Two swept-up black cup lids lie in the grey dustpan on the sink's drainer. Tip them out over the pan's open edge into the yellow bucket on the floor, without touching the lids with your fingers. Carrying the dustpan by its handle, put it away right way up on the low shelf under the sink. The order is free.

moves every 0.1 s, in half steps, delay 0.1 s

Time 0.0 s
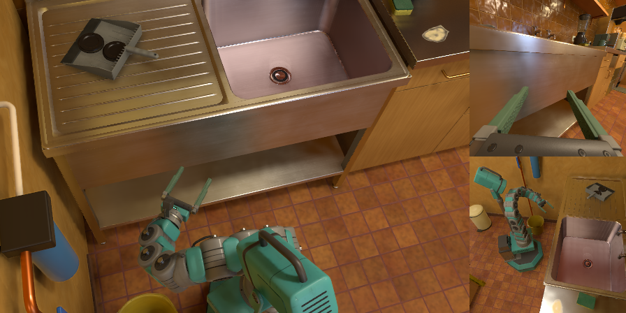C560 R492828421539507592592501460080e510786343

hold
R500494500
R500484500e498484498
R502470502e498468498
R502458502e500458500
R502448502e504454499
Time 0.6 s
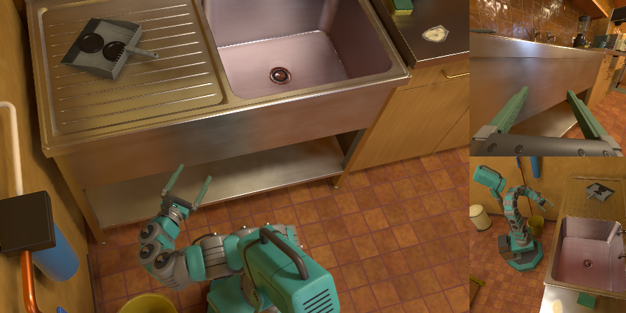C560 R492823421539507592592501460080e510782343

R500446500e504454499
R500454500e500458500
R500462502e498462498
R502462502e498462498
R502460500e498462498
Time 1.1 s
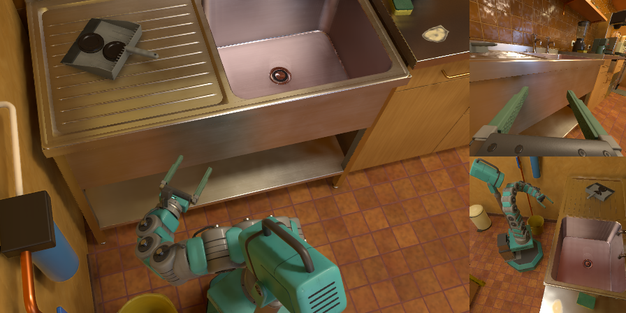C560 R492810421539507592592501460080e510770343

R502460500e498462498
R500462502e498462498
R500470502e494464499
R502484502e492478499
hold
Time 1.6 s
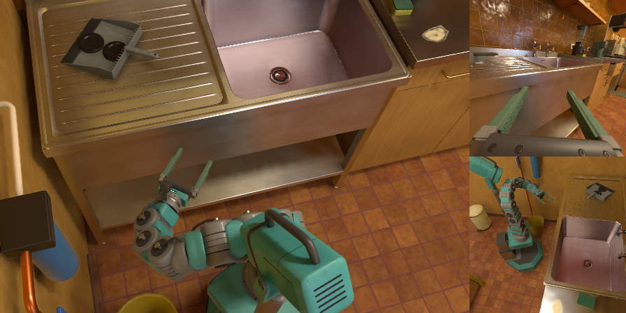C560 R492800421539507592592501460080e510759343

hold
hold
hold
R489488510
R475476522504498499500
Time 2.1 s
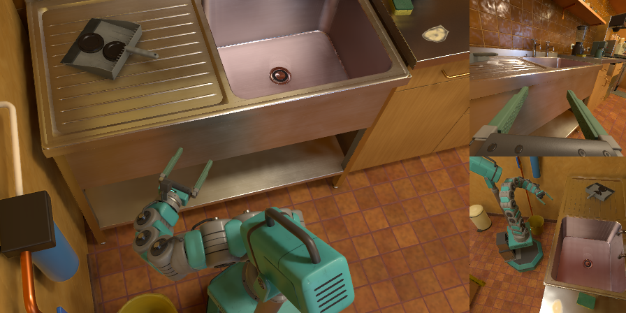C560 R492800421540507592592501460080e510758343

R457462538506498501500
R444450550508498501500e463504509
R440444559508494501500
R438442563506490501500e468502517
R441442569506488499500
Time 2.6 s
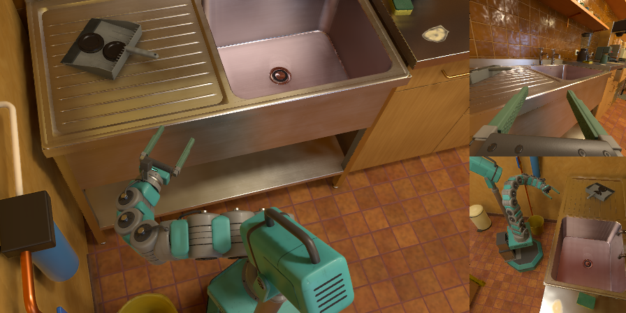C560 R478788434537502593593504463080e501758346

R441444573504484497500
R444448576502478498500
R447456582500472498500
R453464585500468498500
R457472585497464496500
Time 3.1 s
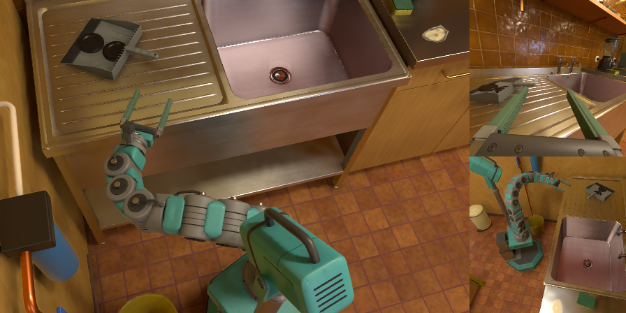C560 R461774455521501598598503479080e497756356

R467484579495462497500
R473492570495460495500e552482541
R482500561495460495500e558484538
R489504552493460495500
R492506547493462493500
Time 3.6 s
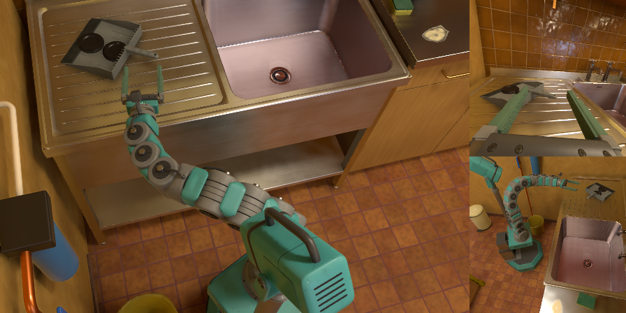C560 R453771475487504599599498513080e507752369

R496508543491462491500
R499510536491462491500
R504510532491464491500
R506514529488464488500e557486547
R508514527488464488500
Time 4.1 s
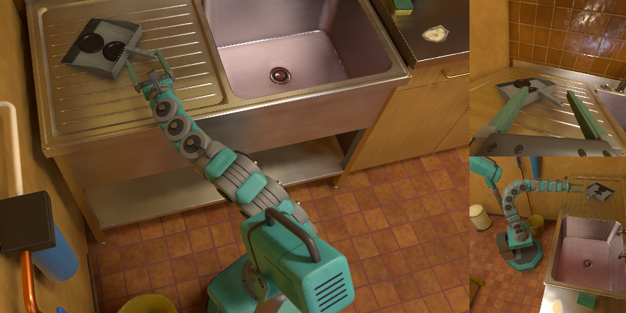C560 R452774486457514589589492545080e519749377

R510512525488464489500
R511510523488464489500
R511506521488464489500
R511506521486466490500
R513508518484466488500
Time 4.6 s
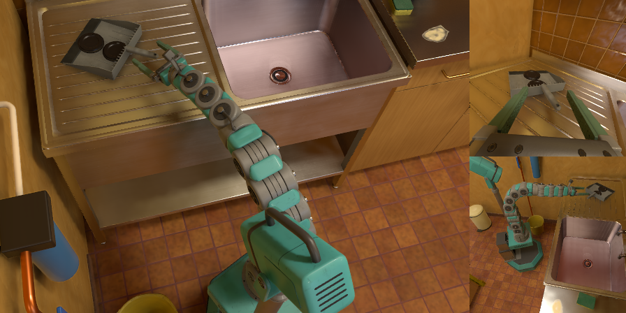C560 R454777493433529569569489571080e529746390

R517504518482468486500
R518504516482468486500
R516504514482470486500
R518500512480472487500
R518500512482474486500
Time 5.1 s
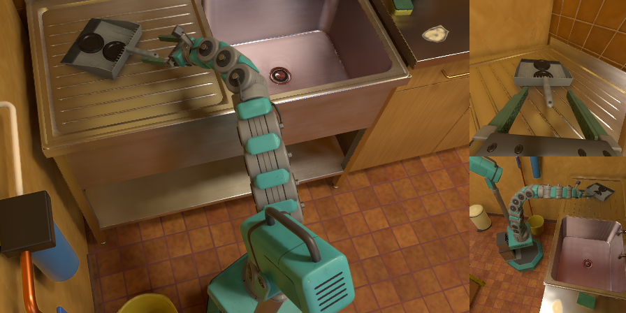C560 R457778497423548543546494589080e531745408

R517498508486478490500
R513500504489484495500
R508498501494492499500
hold
hold
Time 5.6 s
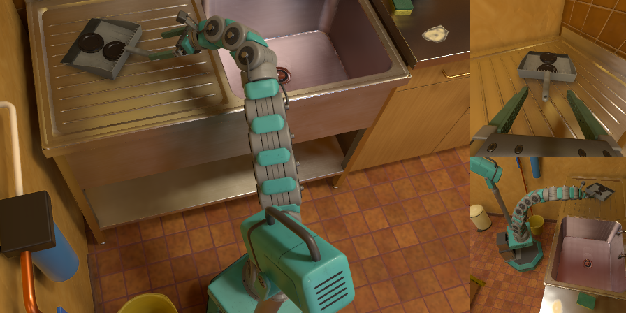C560 R460778500422557527533500594080e535747424

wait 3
R502498498
R502496498
R502496498
hold
hold
R488508502500500500466
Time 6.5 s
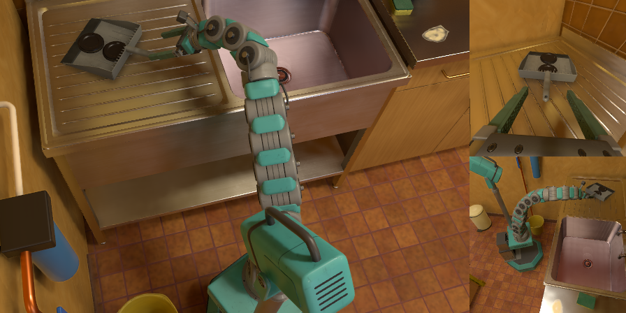C560 R460778499422557527533500595080e535747424

R473520508
R456532514
R444538516
R442540516
R448538515500500500500
